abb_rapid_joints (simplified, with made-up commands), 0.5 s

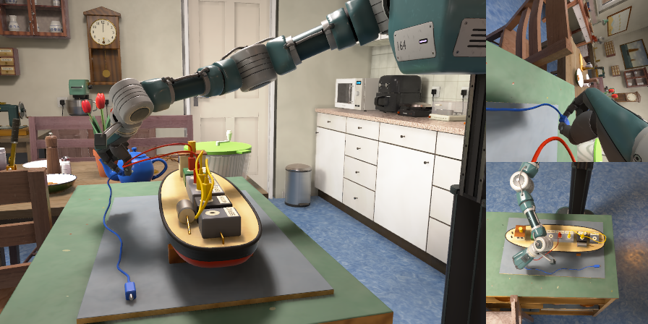R joints 66 22 -79 55 23 -88 59, 680 -251 929, -25 -46 -85, 86 -50 2, 3, tips 16 34 123, 16 60 124, 7 45 62, -11 43 56, -22 42 51. Torso joints 805. Camera 496 733 1136, -11 -98 -19, -99 11 0
MoveAbsJ [65.6,21.7,-79.4,54.9,22.7,-87.6,59.4], v10, fine, tool0;
g_MoveTo 3.1;
Set_thumb [16.2,34.3,123.3];
Set_index [15.7,59.9,124.3];
Set_middle [6.7,44.9,62.0];
Set_ring [-10.5,43.2,55.7];
Set_little [-22.0,41.5,51.0];
Set_torso [805.4];

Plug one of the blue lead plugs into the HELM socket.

MoveAbsJ [67.6,28.5,-70.6,71.0,24.1,-90.8,73.3], v200, fine, tool0;
g_MoveTo 0.0;
Set_thumb [17.2,44.3,120.3];
Set_index [17.7,49.9,121.3];
Set_middle [6.7,45.0,62.8];
Set_ring [-10.8,43.5,55.5];
Set_little [-21.6,41.3,51.4];
